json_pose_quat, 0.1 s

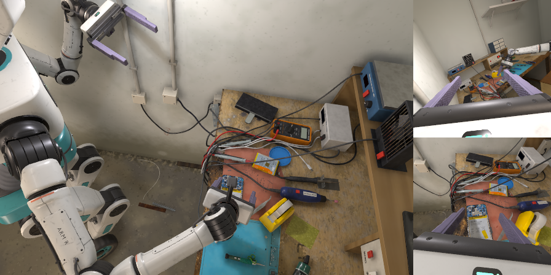R 472 -503 820, 60 34 -72, 49 -87 0, 102. L 425 -48 1090, 32 -94 -7, -93 -30 -23, 128. Camera 154 -689 1677, 35 39 -85, 80 -60 6
{"right": {"position": [0.472, -0.503, 0.820], "rotation": [0.093, -0.898, -0.235, -0.359], "gripper": 0.102}, "left": {"position": [0.425, -0.048, 1.090], "rotation": [0.330, 0.542, -0.491, 0.597], "gripper": 0.128}}

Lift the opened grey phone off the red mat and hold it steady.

{"right": {"position": [0.466, -0.503, 0.817], "rotation": [0.117, -0.881, -0.296, -0.350]}}
